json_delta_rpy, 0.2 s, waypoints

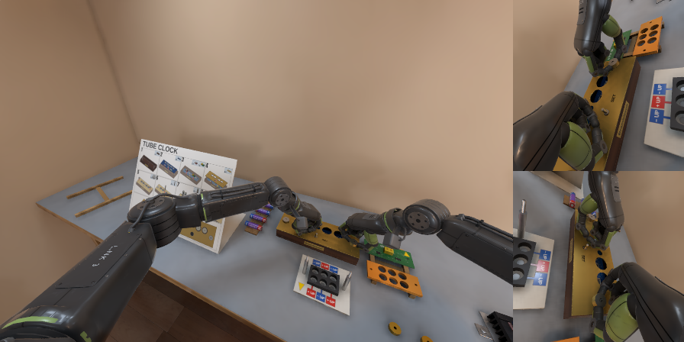R 534 -194 836, 0 0 -100, 66 75 0, 5, tips 15 32 106, 19 60 107, 6 44 63, -10 42 56, -22 42 51. L 552 -54 830, 2 -3 -100, -53 85 -3, 0, tips 18 -40 101, 20 -55 102, 7 -44 72, -10 -41 64, -21 -40 58. Base. Camera 107 18 1326, 84 18 -52, 21 -98 0

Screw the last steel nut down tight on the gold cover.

{"right": {"position": {"x": 1.1, "y": -1.5, "z": -0.6}, "rotation": {"roll": -0.1, "pitch": 0.5, "yaw": -6.5}, "grip": 0.00, "thumb": {"thumb_x": 5.1, "thumb_y": 18.0, "thumb_z": -11.0}, "index": {"index_x": 3.5, "index_y": -18.4, "index_z": -11.0}, "middle": {"middle_x": 0.0, "middle_y": 1.0, "middle_z": 0.0}, "ring": {"ring_x": -1.0, "ring_y": 1.0, "ring_z": -1.0}, "little": {"little_x": 0.6, "little_y": -0.7, "little_z": 0.6}}, "left": {"position": {"x": -4.3, "y": 4.9, "z": -23.9}, "rotation": {"roll": 1.7, "pitch": 1.1, "yaw": -0.1}, "grip": 0.02, "thumb": {"thumb_x": 0.0, "thumb_y": 5.6, "thumb_z": 4.9}, "index": {"index_x": -1.1, "index_y": -4.4, "index_z": 5.8}, "middle": {"middle_x": 0.0, "middle_y": -0.1, "middle_z": -0.5}, "ring": {"ring_x": -0.1, "ring_y": 0.6, "ring_z": -0.6}, "little": {"little_x": 0.3, "little_y": 0.0, "little_z": 0.0}}, "base": {"forward": 0.0, "left": -0.1, "turn_left": 0.0}}
